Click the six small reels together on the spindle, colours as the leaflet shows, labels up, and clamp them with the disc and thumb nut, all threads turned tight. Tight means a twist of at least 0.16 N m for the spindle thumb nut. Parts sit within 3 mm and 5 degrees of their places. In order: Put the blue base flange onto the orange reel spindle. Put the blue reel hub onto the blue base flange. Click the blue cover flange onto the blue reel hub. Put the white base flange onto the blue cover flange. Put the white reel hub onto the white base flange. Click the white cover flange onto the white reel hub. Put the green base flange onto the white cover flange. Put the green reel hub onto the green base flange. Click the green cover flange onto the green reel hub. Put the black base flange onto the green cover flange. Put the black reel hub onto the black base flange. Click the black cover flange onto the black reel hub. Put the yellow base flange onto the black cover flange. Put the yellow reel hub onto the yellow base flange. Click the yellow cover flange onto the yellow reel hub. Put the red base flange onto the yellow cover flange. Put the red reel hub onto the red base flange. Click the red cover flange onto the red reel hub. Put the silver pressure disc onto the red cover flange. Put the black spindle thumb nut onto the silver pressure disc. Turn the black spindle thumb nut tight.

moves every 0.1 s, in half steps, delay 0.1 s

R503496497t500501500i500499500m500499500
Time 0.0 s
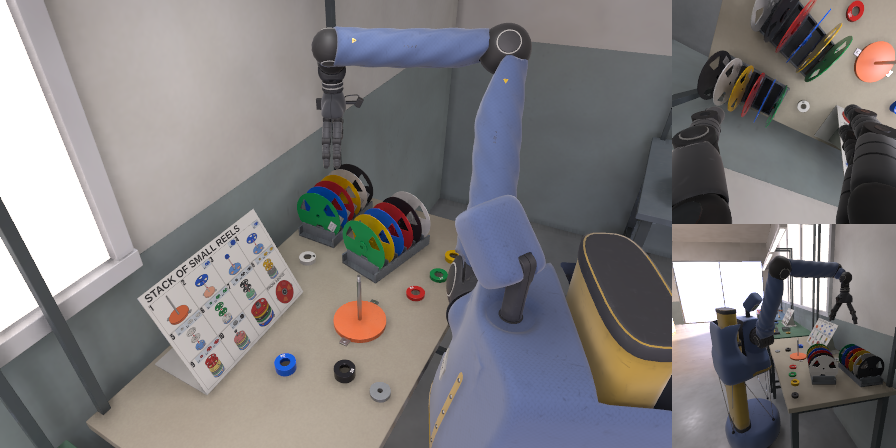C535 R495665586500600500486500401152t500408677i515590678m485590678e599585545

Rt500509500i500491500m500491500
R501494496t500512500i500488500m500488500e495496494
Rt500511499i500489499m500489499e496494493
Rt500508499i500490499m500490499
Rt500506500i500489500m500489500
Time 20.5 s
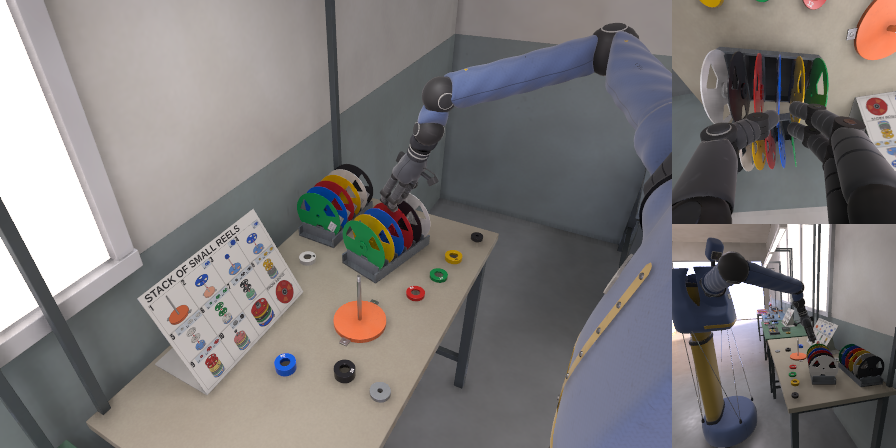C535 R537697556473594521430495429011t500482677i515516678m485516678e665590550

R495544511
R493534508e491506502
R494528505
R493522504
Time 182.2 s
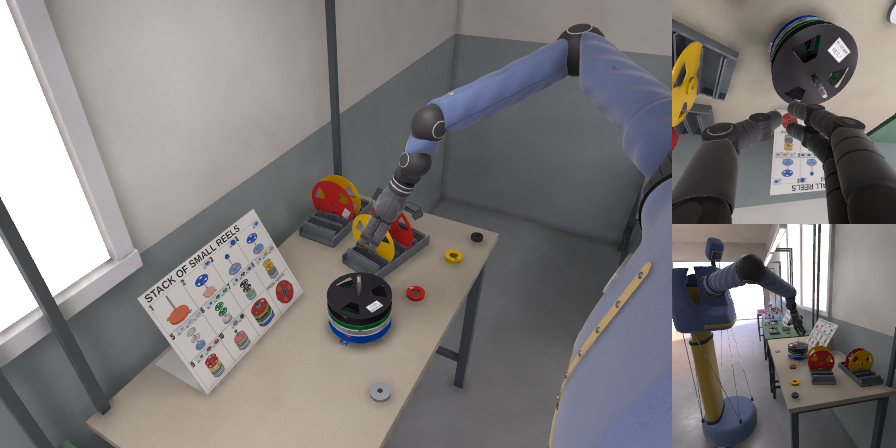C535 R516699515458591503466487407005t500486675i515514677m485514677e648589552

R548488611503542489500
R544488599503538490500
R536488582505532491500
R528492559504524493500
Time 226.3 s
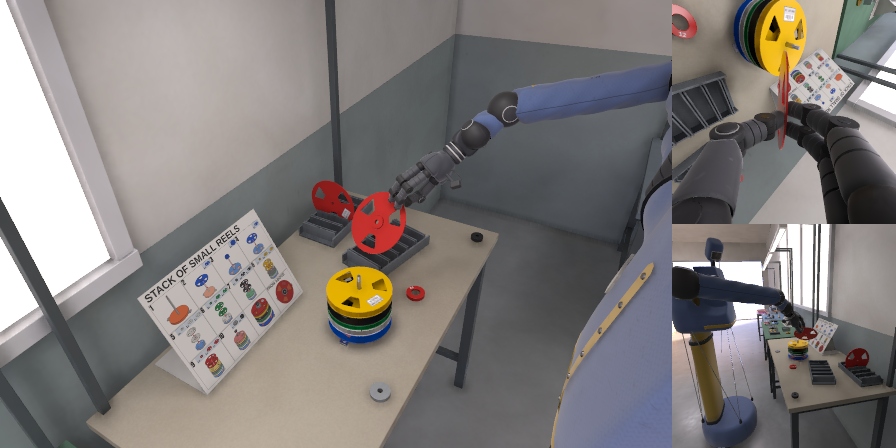C535 R537681531425564482449427454000t500491676i515510677m485509678e708603536

R482538428464504544500
R481540430467504540500
R481544432470502537500e433516534
R482546434473502534500e413520541
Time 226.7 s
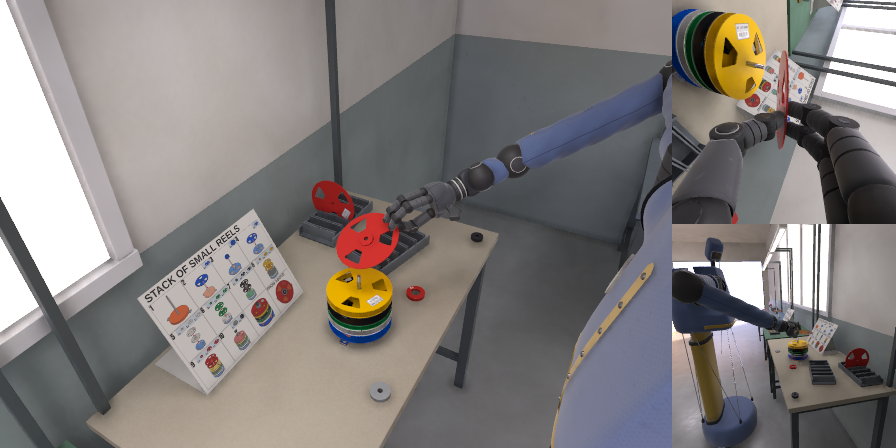C535 R531689514409530470475405480000t500491676i515510677m485509678e706606536

R483548439474502532500e391534543
R488556444477502527500e390548538
R488558455483502522500
R496552472490502514500
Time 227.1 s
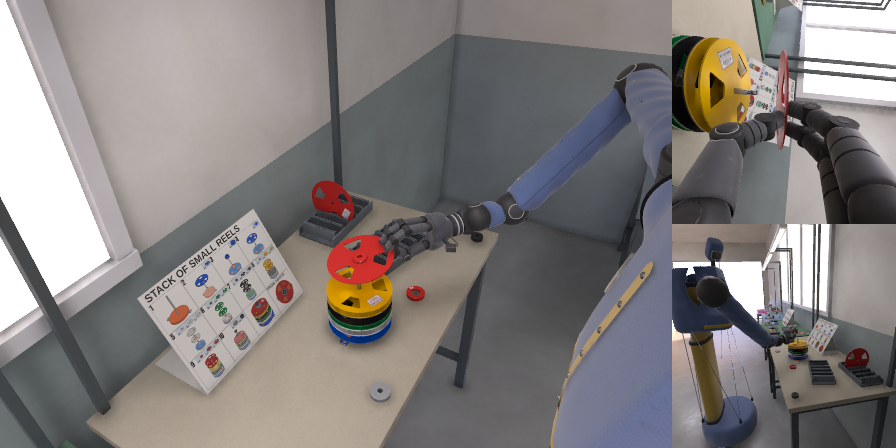C535 R528699503405507468494400496000t500491676i515510678m485509678e687612545

R500542487e465544504
R502524494e490528499
hold
hold
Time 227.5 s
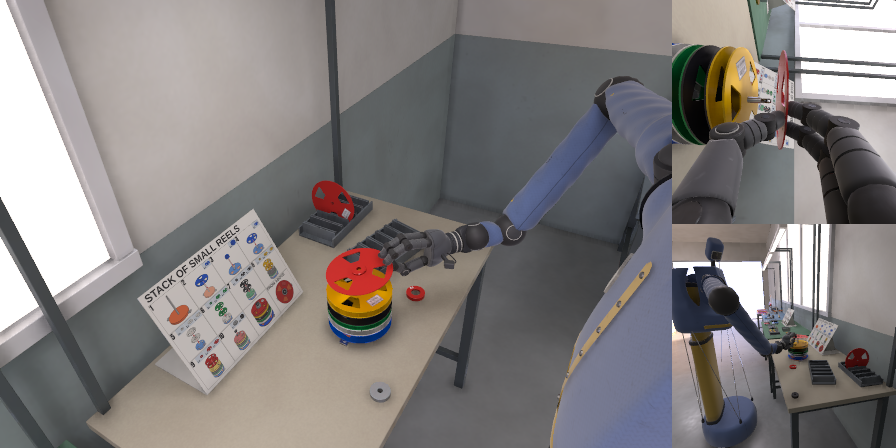C535 R527707500405502468498400500000t500491676i515510678m485509678e677620547

hold
hold
Rt500527484i500478488m500476488
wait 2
R499508498
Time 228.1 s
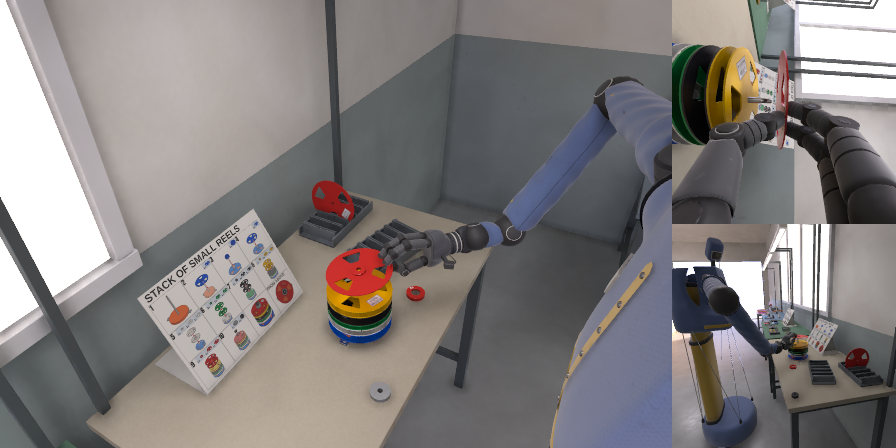C535 R527707500405502469498400500000t500491676i515510677m485509678e677620547

R499518498e492522498
R499520498e497524497
R501520498e499520498
R501516498e499518498
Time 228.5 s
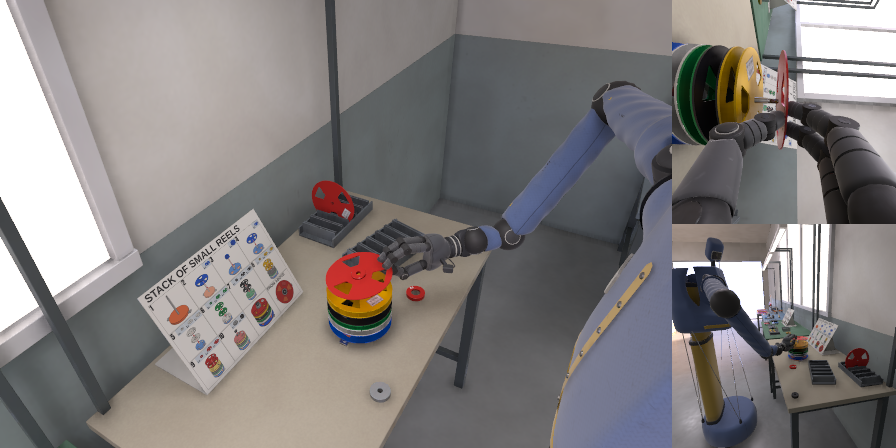C535 R527711501405502469498400500000t500491676i515510677m485509678e676623546

R501514498e497518497
R501508496
hold
hold
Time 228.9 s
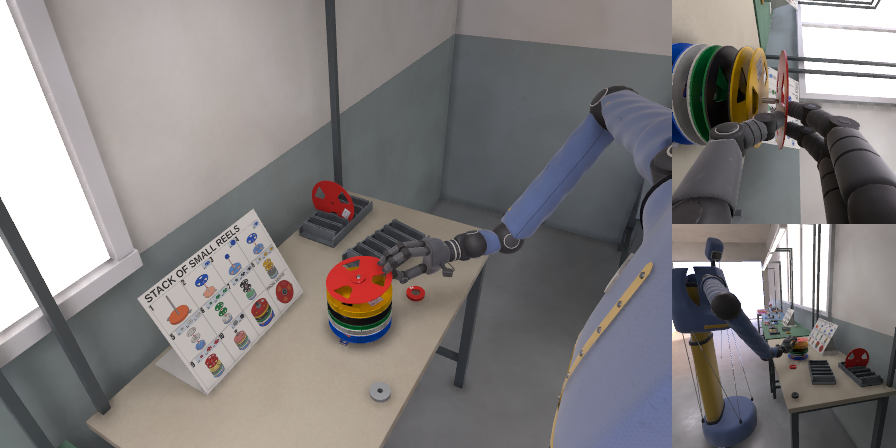C535 R527714500405502469498400500000t500491676i515510677m485509678e676626546

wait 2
R501498498t500514493i500488495m500487494
R501500498t500499500i500499500m500499500
Rt500499500i500501500m500501500
Rt500498500i500503500m500503500
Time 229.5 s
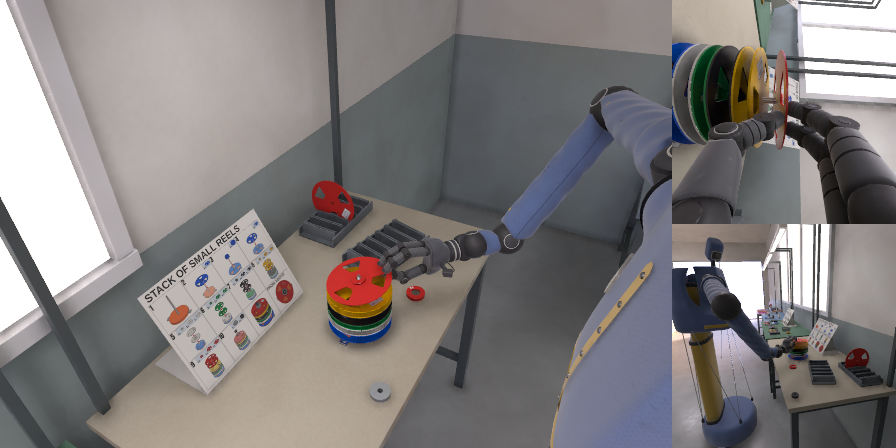C535 R527714501405502469498400500000t500489676i515511678m485510679e676626546

Rt500497499i500503499m500503499
Rt500492499i500508499m500508499
Rt500491500i500507500
R499498496501500498500t500494501i500505501
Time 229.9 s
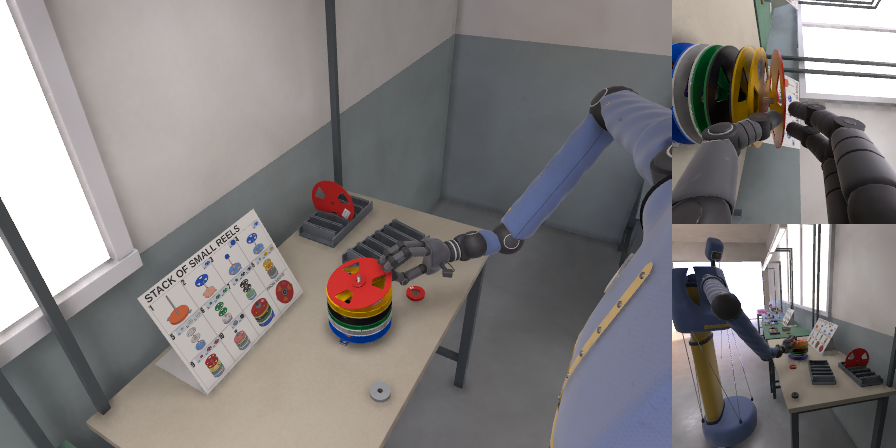C535 R527714501405502469498400500011t500483676i515516677m485516678e676626546

R497498495503500489500
R495498496509500478500
R492498493513500464500
R490498493516500455500t500498500
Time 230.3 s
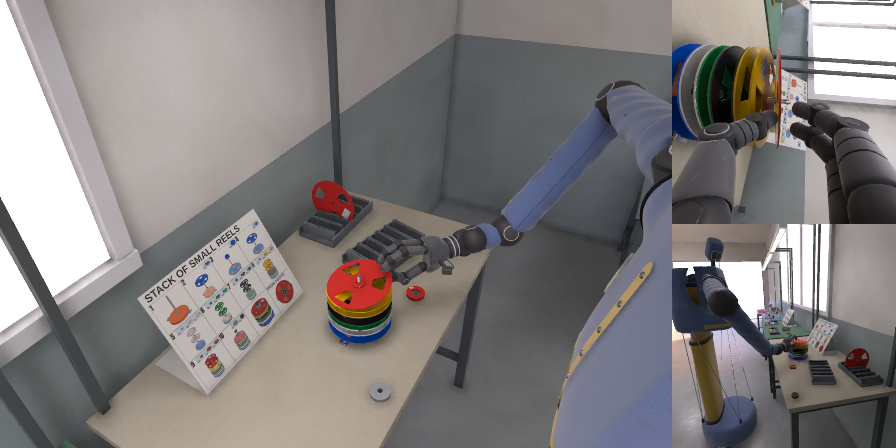C535 R526714500405510469491400497017t500480676i515520678m485519678e678623546

R488498490517500449500
R490498493517500451500t500497500
R499496496511500462500t500498501
R512496502507500477500t500498501
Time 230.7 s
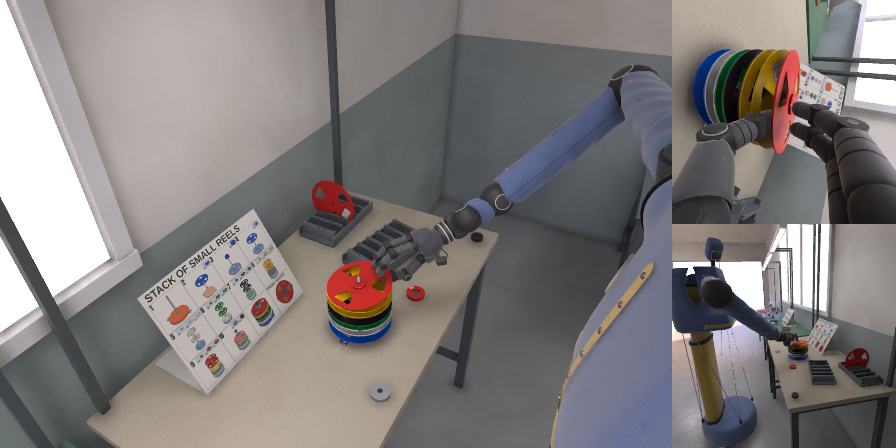C535 R524716499415546473456411486019t500478676i515520678m485520678e683613546

R520498504503498489500
R520500504
R518506503
R516514503t500499500
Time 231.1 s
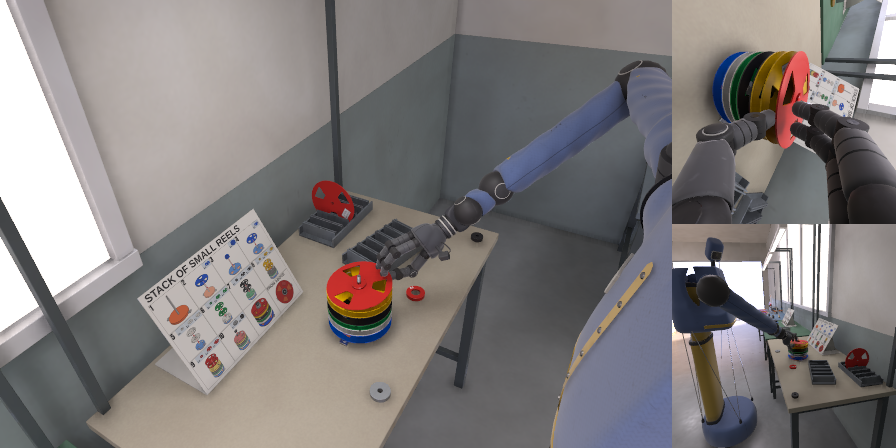C535 R528716500419553473450415484018t500479677i515520678m485520678e686610545

R514518502t500498501
R514522502
R514524502t500493503
R514524502t500489504
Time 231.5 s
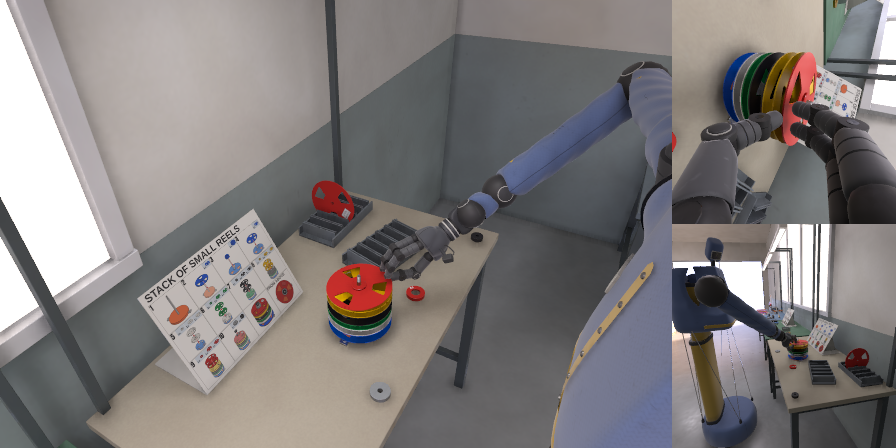C535 R531720501419553473450415483009t500488673i515520678m485520678e688611544

R510520501t500484505
Rt500498500
Rt500502499
hold
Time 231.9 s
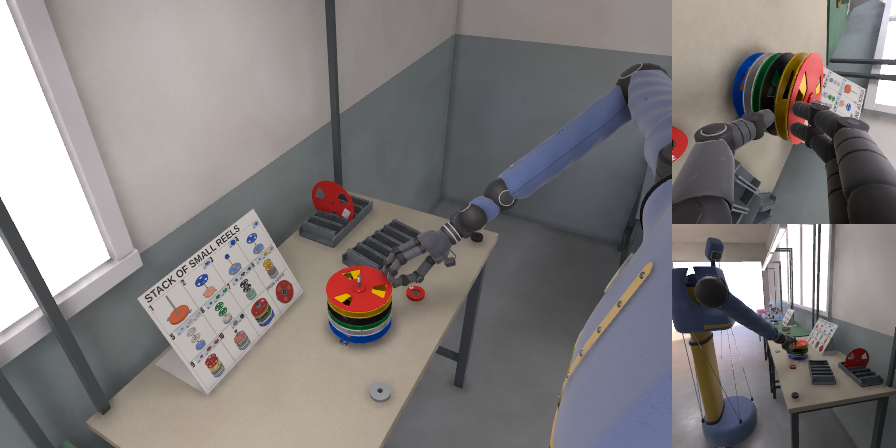C535 R532723502419553473450415484021t500476677i515520678m485520678e688612544

R501494496t500499499i500503500m500503500
R510484501t500490500i500512500m500512500
R520468504t500481500i500520500m500520500
R529458507502500499500t500478500i500522500m500522500
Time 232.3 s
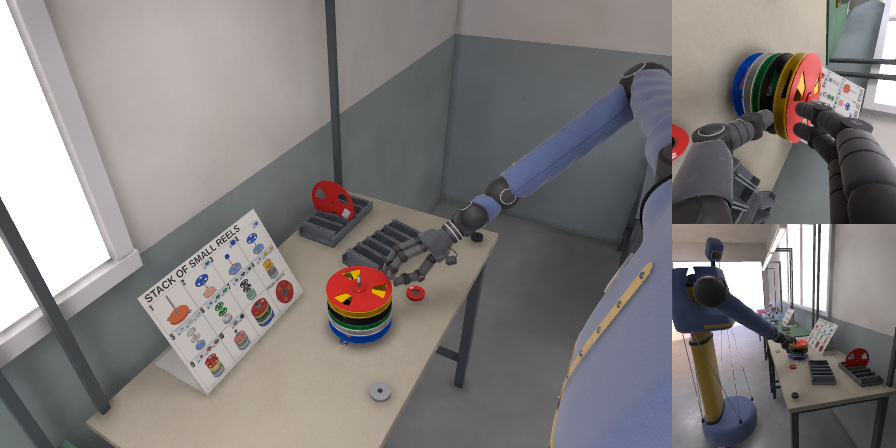C535 R534721503419553473450415484032t500472677i515527678m485527678e689611544

R531456507503498497500t500485500
R530474513510490488500m500508500
R525500516517482478500
R521520521525474466500
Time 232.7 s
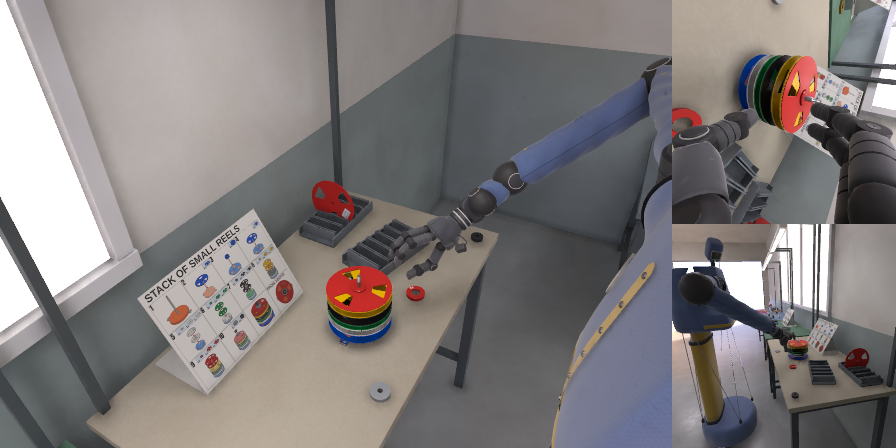C535 R539715505422556473447418479068t500454677i515544678m485544678e698608540

R523534521531468459500e442482526
R522538523535466454500
R526542525538462451500
R524542524538462451500
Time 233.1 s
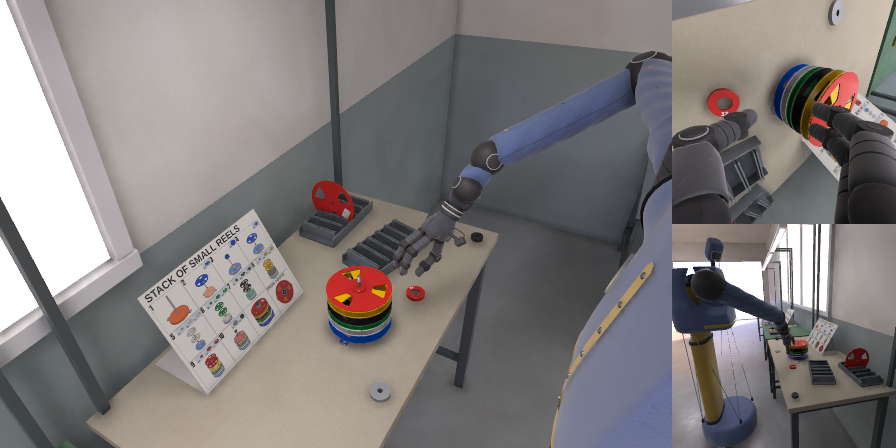C535 R545723510449582474435444449070t500453677i515545678m485545678e689605544

R523544520538464451500
R521540519537466453500
R520538516534468456500e348476521
R515530513527474464500
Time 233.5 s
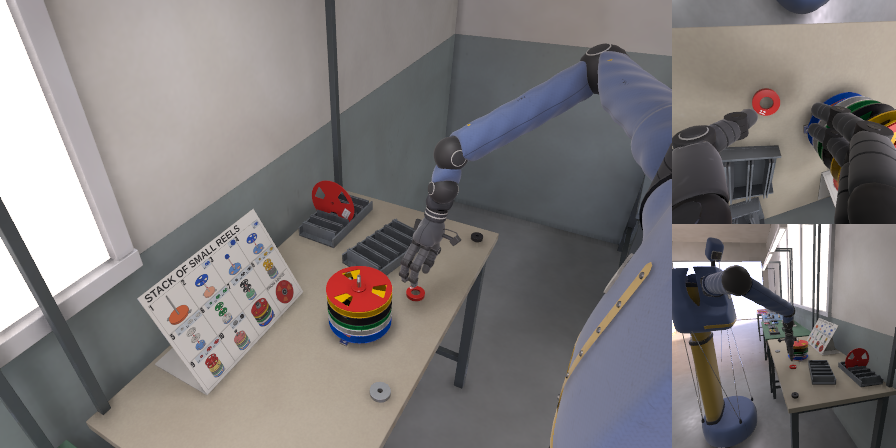C535 R552733516483598488440480423070t500453677i515545678m485545678e664601551

R510520509520482475500
R507510504513490485500
R504502499
hold
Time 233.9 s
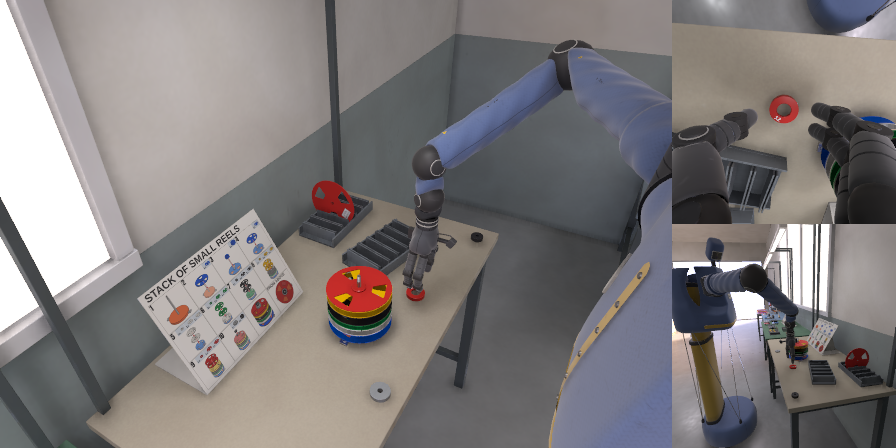C535 R554737518498600499447498415070t500453677i515545678m485545678e644598553

hold
hold
hold
R496514499
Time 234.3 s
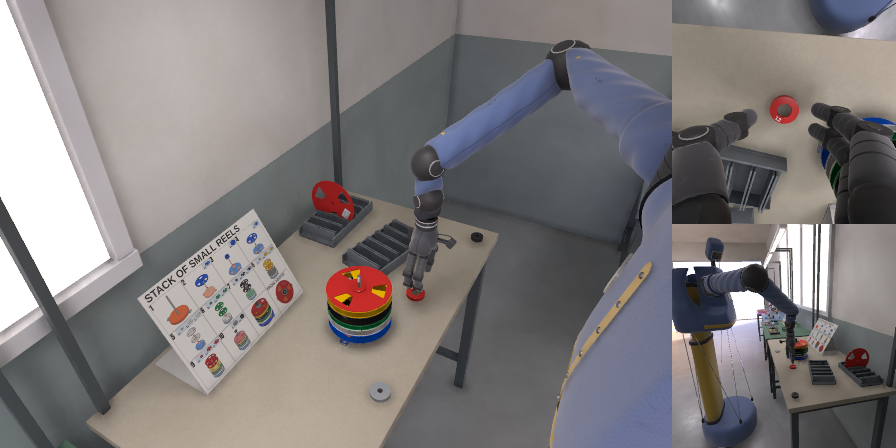C535 R554737518499600499447499415070t500453677i515545678m485545678e643598553

R491530502
R488542505
R486542504
R491540502500500500500e477516499
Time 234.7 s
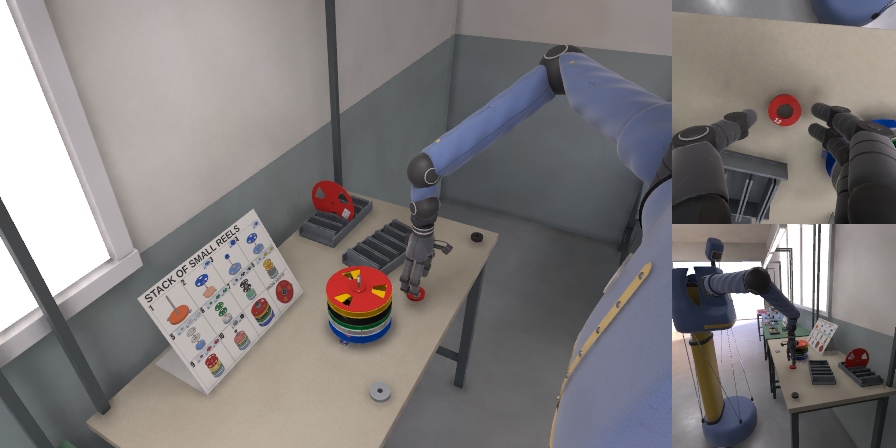C535 R552744519499600499447499415070t500453677i515545678m485545678e639601553

R496532499
R499526498
R501522496
R501512498
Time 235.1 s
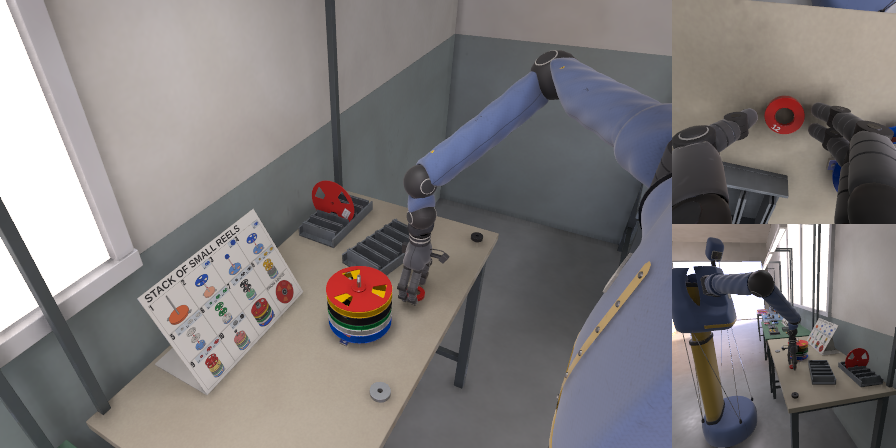C535 R551751520500600499447499415070t500453677i515545678m485545678e635604553

hold
hold
R501502498499500498500t500508500i500492500m500492500
R501502498497500497500t500512500i500488500m500488500
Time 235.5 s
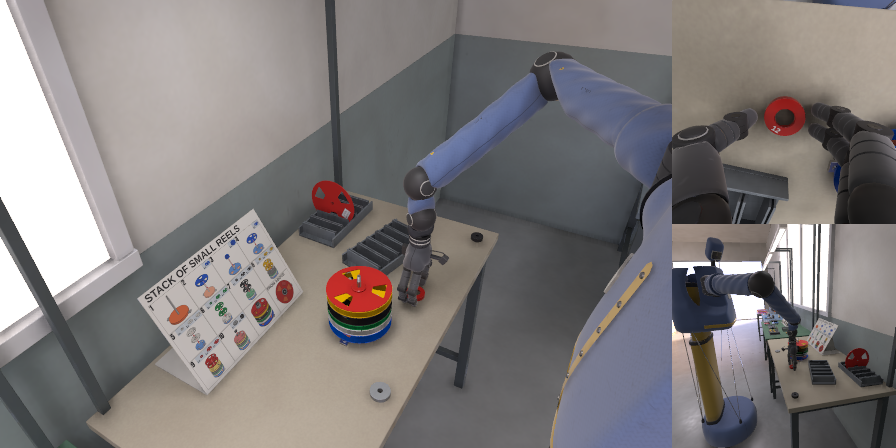C535 R551752520500600500447500415070t500453676i515545678m485545678e634605553

Rt500512500i500488500m500488500
Rt500501500i500499500m500499500
Rt500507499i500496499m500496499
Rt500513497i500492498m500493498
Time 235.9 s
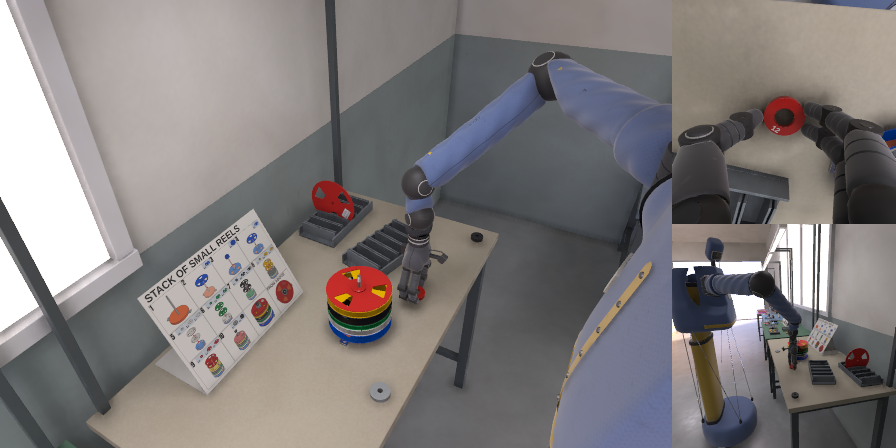C535 R551752520501600499447500415053t500460677i515536678m485536678e633605553

R501502496498500499500t500517497i500489498m500490498
Rt500514497
Ri500490498m500490498
R501498496t500513497
R501482496
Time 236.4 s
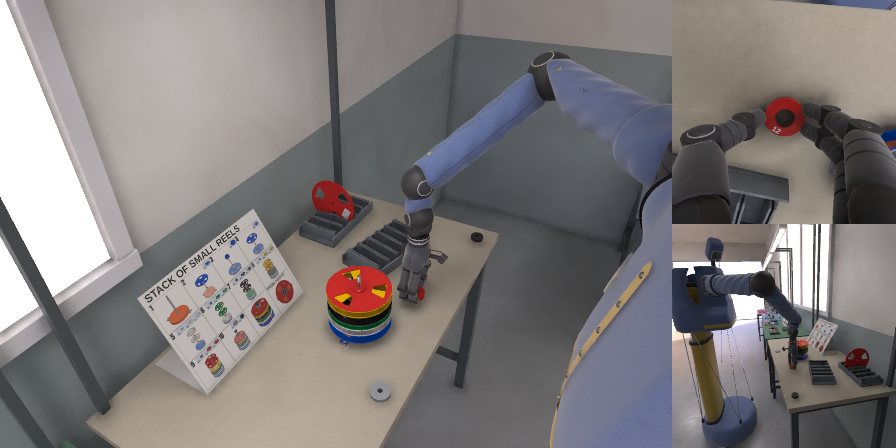C535 R551752520502600499447500415046t500464676i515533678m485534677e633605553

R501462496
R501452496
R501456496
R501474496
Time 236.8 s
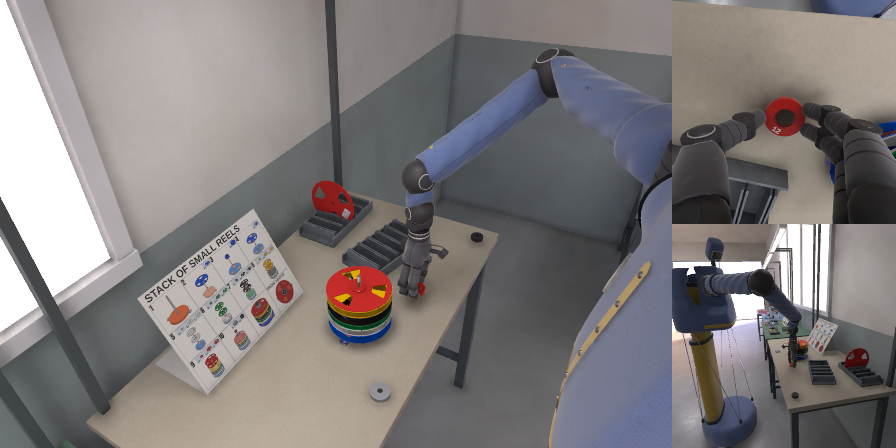C535 R551746520501600498447499415046t500464676i515533678m485533677e636603553

R499488498
hold
hold
hold
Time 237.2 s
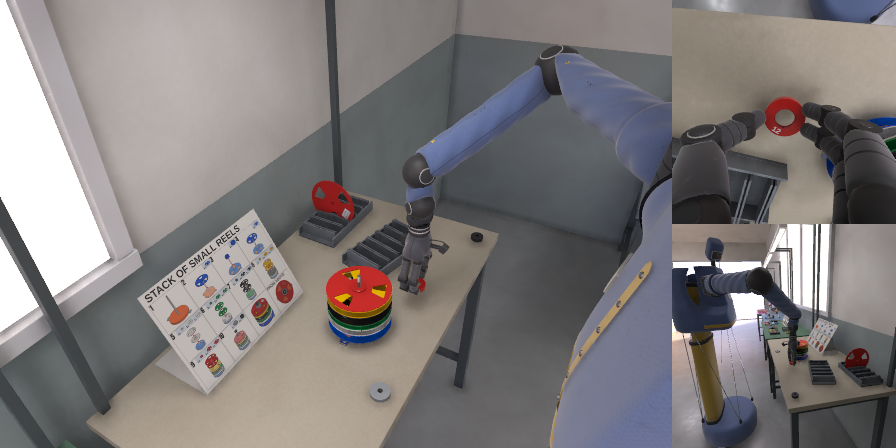C535 R551743520501600498447499415046t500464676i515533678m485533677e637601553

R501478496e502488501
R496456493500498500500e506478500
R483430487499492502500e504472499
R469414478499488502500e494466498
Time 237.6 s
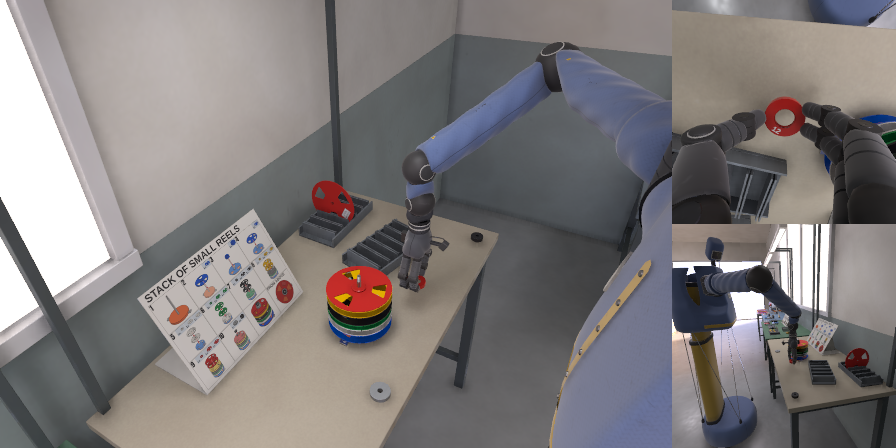C535 R550739520501600498448499415046t500464676i515533678m485533677e637599553

R453400469499482502500e476456497
R441398461499478502500e459452496
R426404453500476500500
R415418448500478500500
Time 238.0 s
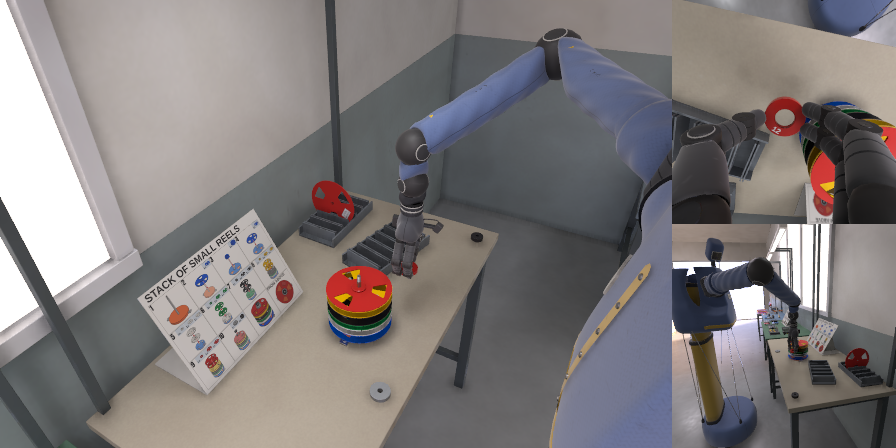C535 R541720514499600498459498409046t500464676i515533678m485533677e633590552

R407434441500476500500e401462481
R405440440502476501500
R411454442502476499500
R420466447502478501500
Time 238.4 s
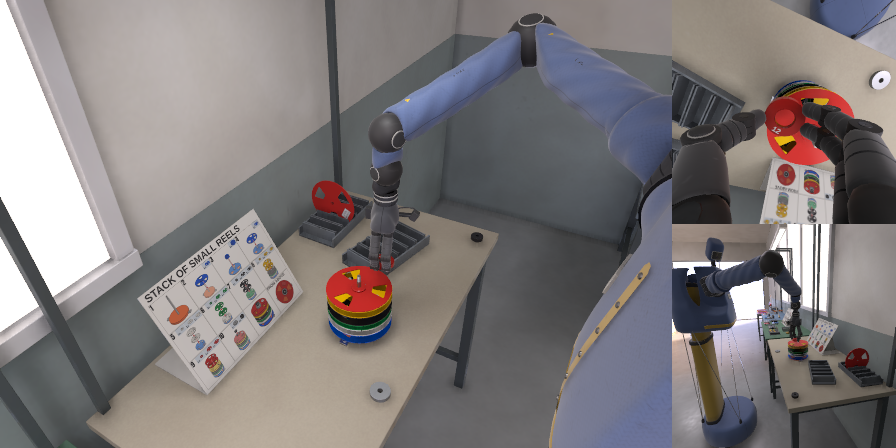C535 R525707505499600498473498404046t500464676i515533678m485533677e613580549

R439486459502484501500
R461504471500490500500
R481532486e471516493
R495554494
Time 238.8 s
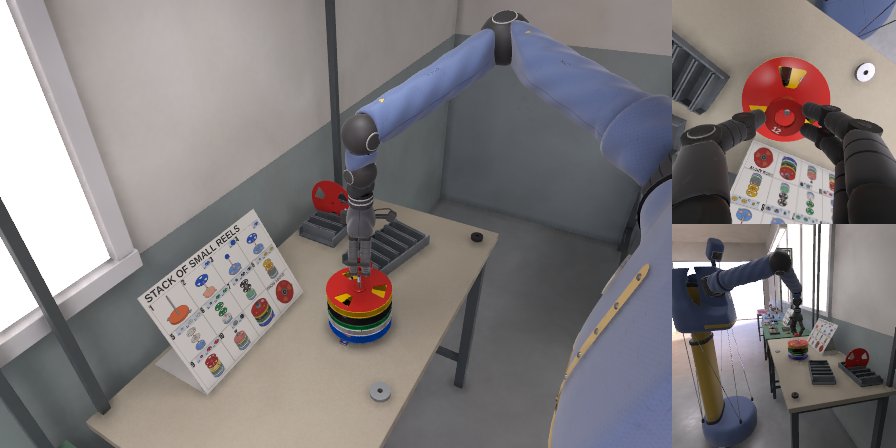C535 R509702495500600499487499401046t500464676i515533678m485533677e597578544

R501556498
R501542496
R499520496
hold
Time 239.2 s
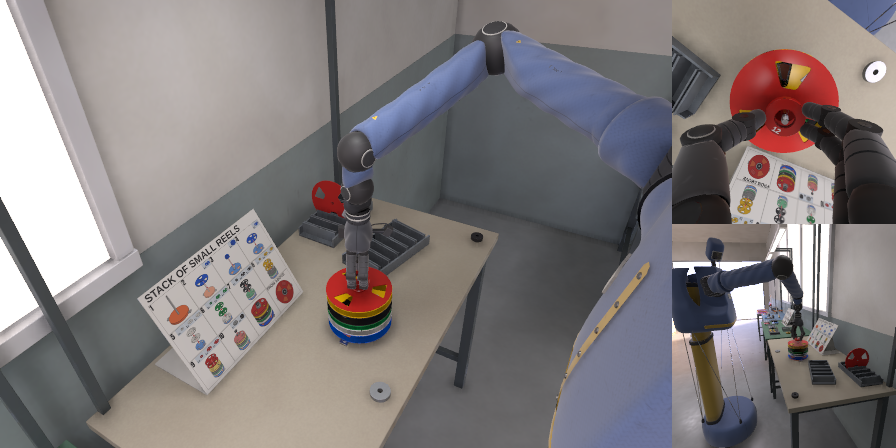C535 R508713494500600499488499401046t500464676i515533678m485533677e593584544

hold
hold
hold
R501504498t500516496i500487497m500488498
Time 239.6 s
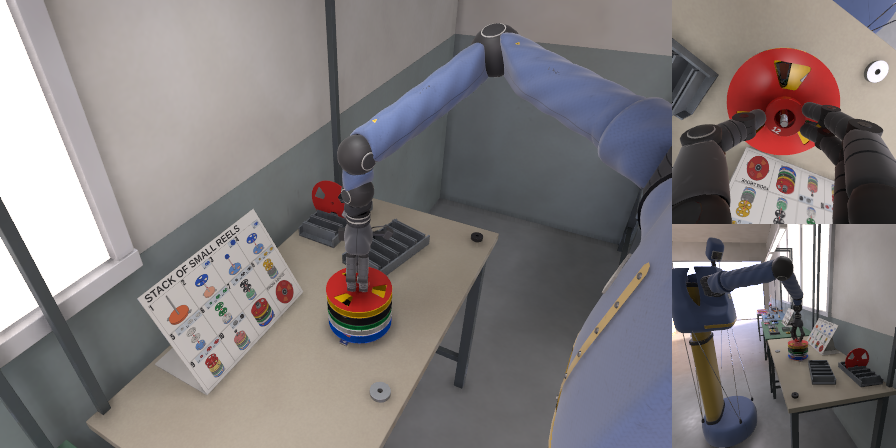C535 R508714494500600499488499401046t500464676i515533678m485533677e593584544

R499512498t500525492i500480494m500481495
R499514498t500528491i500478494m500479495
R501512498m500479494
R501512496t500527491i500479494
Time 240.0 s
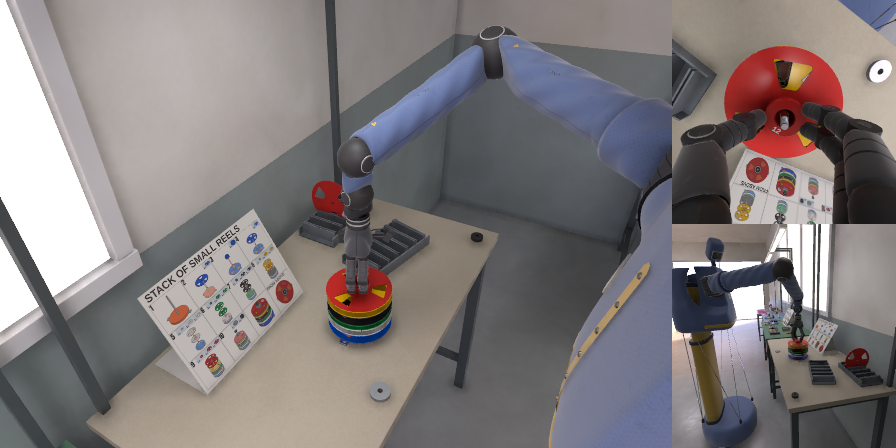C535 R507716494500600499488499401045t500465676i515532677m485533677e593586544

R501512496t500525492i500480494m500480495
R501510496
R503512497
R502514499t500524493i500481495m500481495
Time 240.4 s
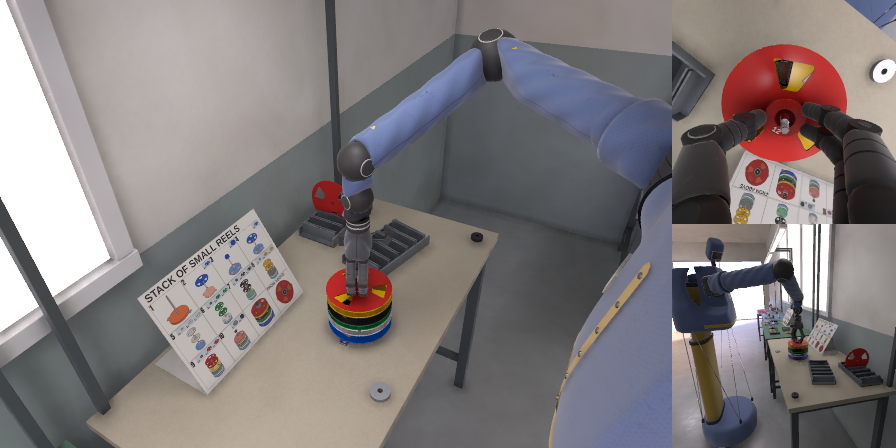C535 R507718494500600499488499401045t500465676i515532677m485533677e592587544

Ri500482496m500482496
hold
hold
R501504496t500512497i500491498m500491498e502500501
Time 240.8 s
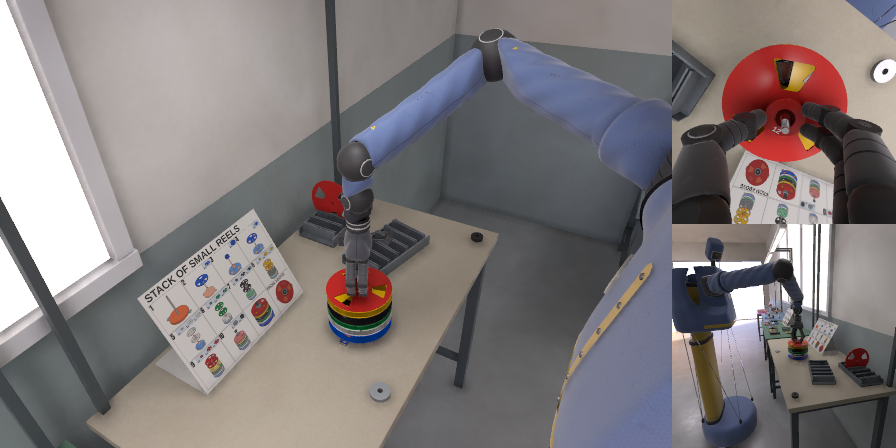C535 R507718494500600500488500401045t500466676i515532677m485533677e592587544

R501496496t500499500i500499500m500499500
Rt500498500i500501500m500501500
R503496497t500498500i500502500m500502500
Rt500497500i500503500m500504500
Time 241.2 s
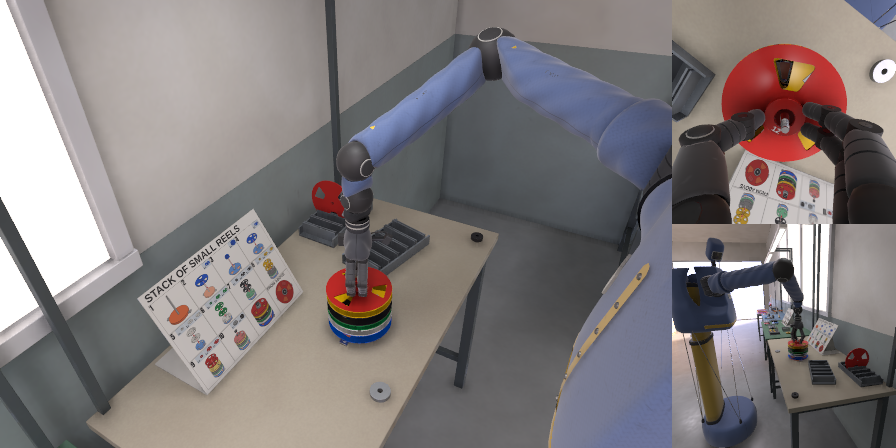C535 R507718494500600499488499401048t500463676i515533678m485534678e592586544

Rt500495500i500507500m500506500
Rt500495500
R499494496
R499478496
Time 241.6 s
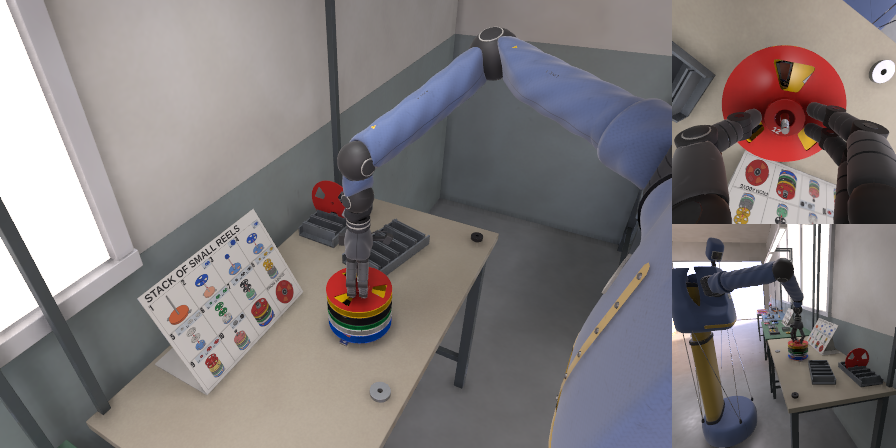C535 R508718494500600499488499401060t500458676i515540678m485540678e592586544

R501460498t500504500i500496500m500496500
R502438499t500511500i500488500m500488500
R502428499502500501500t500511500
R501438511501502502500t500511500i500488500m500488500e522468502
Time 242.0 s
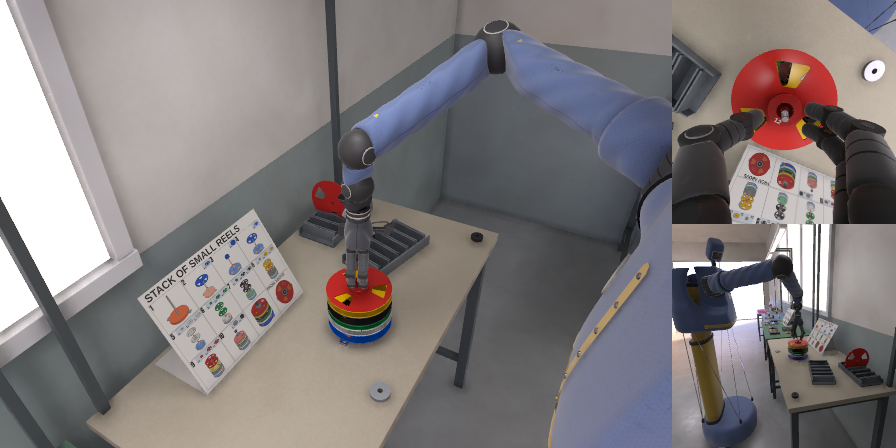C535 R508709494499600499488499401047t500464676i515533678m485534678e594583544

R502456530503504505500t500511500i500489500m500489500
R503472559503506509500t500511500i500489500m500489500
R506482585506510516500t500504500i500500501m500500501
R508492607506512521500t500506498i500494498m500494498e597512525
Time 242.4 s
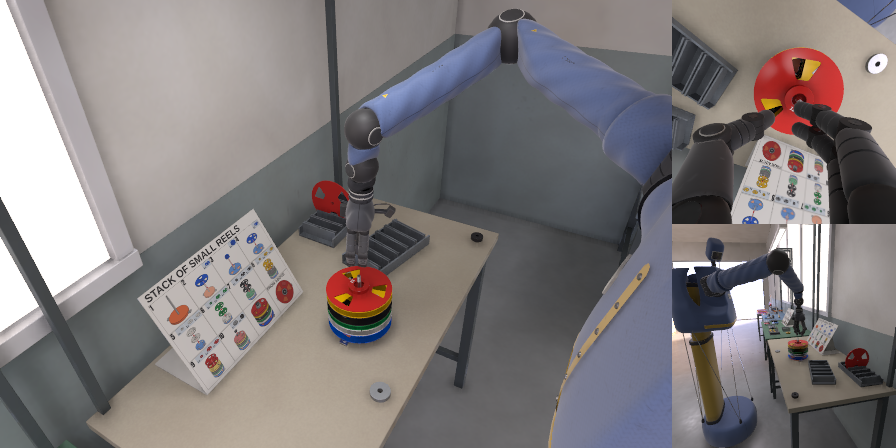C535 R508701504494600501484500401020t500478676i515521678m485521678e602578546

R509496616506514523500t500502501i500497500m500497500
R506496619508514523500t500503501i500495500m500495500
R506498619508514523500t500500501i500501501m500501501
R506500619510516524500t500511496i500492497m500492497e597528512
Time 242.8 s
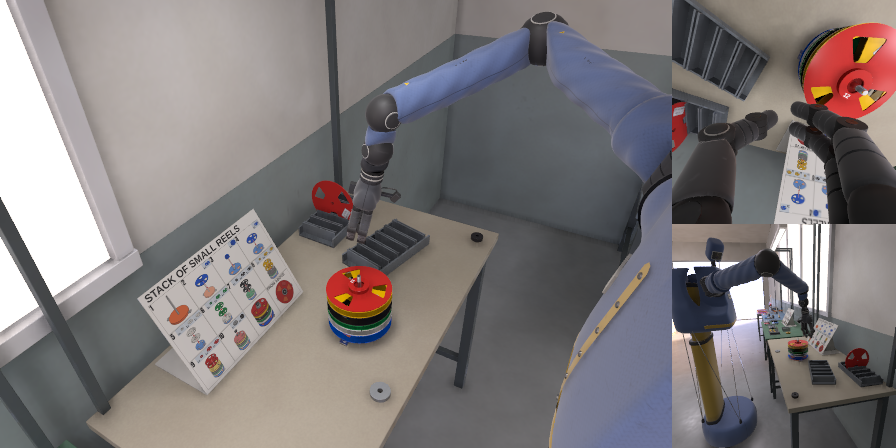C535 R509700525481598506476501403015t500480676i515518678m485518678e623581550

R508502619509516526500t500501500i500499500m500499500e589530508
R506502619509514526500t500506498i500495498m500495498e588532506
R508504619507514525500t500496502i500502501m500502501e579534503
R508504619509514526500i500502501m500502501e571532500
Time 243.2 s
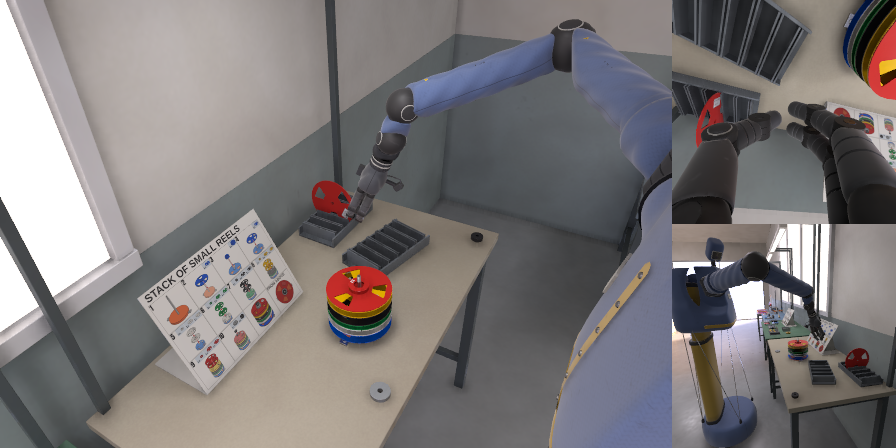C535 R510701555464592514464501407005t500486675i515514676m485514676e641586552

R506502621509516526500
R506500619510516524500
R507502615510514524500
R505502602508512523500
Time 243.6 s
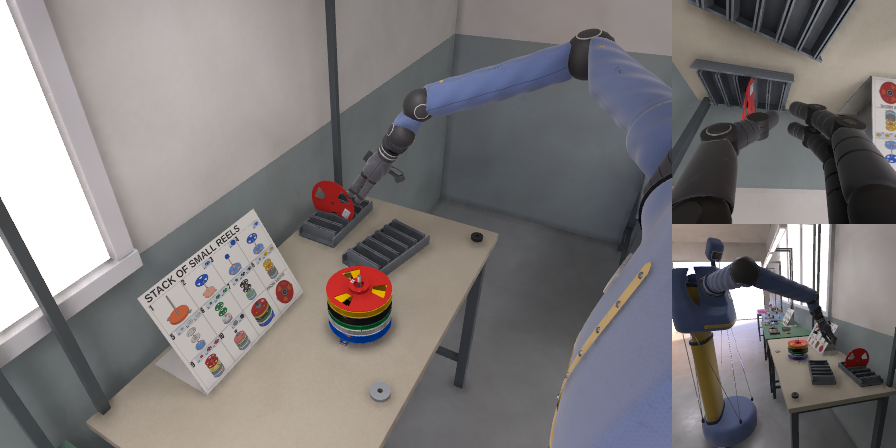C535 R511702578454586522455499411011t500483676i515516678m485516678e654592552

R506502585507510519500e528520496
R503498561506508514500e511510499
R501496540505506510500
R501496517
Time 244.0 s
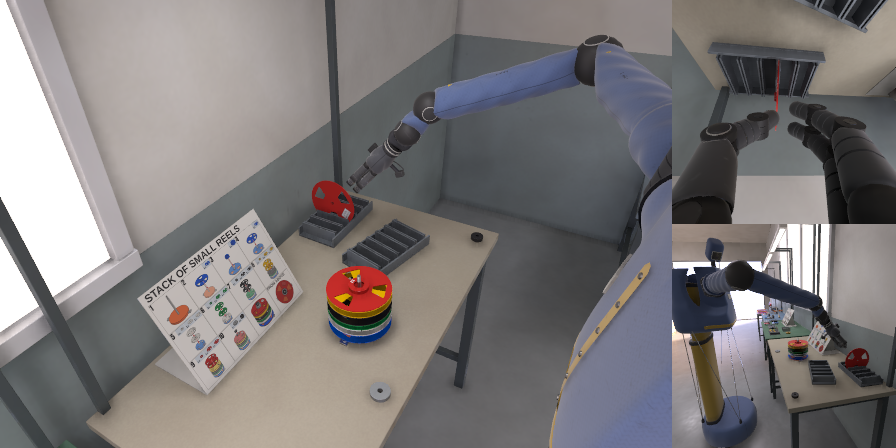C535 R511703597445578529449497414011t500482676i515516678m485516678e660596551

R501496504
hold
R499498496499500502500
hold
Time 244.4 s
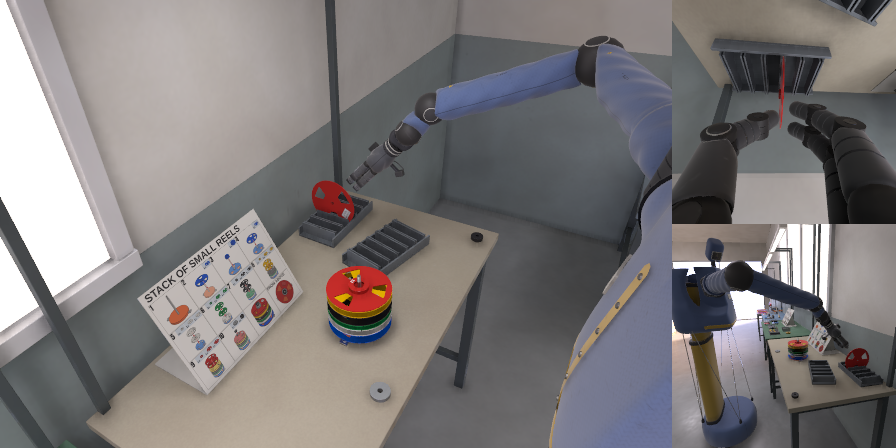C535 R512703600444577531448497415011t500482676i515516678m485516678e660597551

hold
hold
hold
R491510503
R480524511
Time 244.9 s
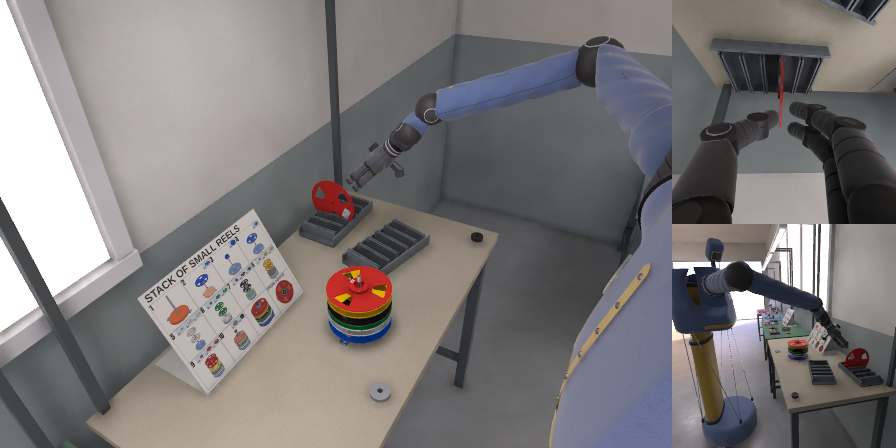C535 R511703600443576531448496415011t500482676i515516678m485516678e661597551

R473536515
R470540516502500499500
R475536513
R479526508
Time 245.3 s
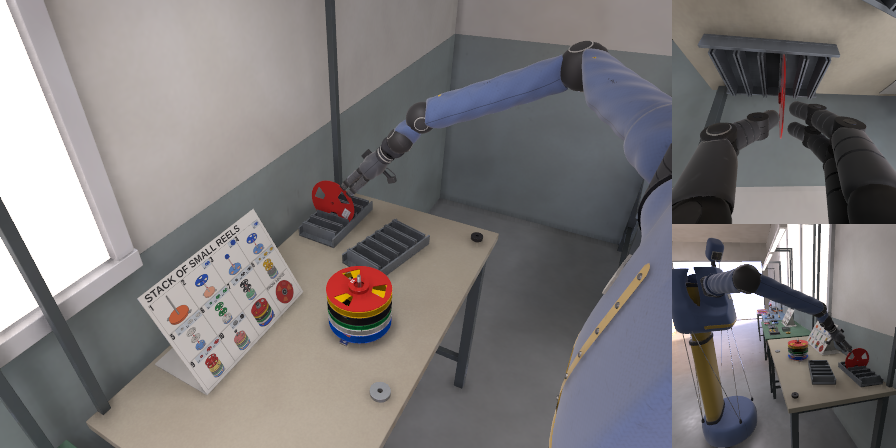C535 R505712604444577531448497414011t500482676i515516678m485516678e652599552

R485520508
R486516506
R493510504
hold
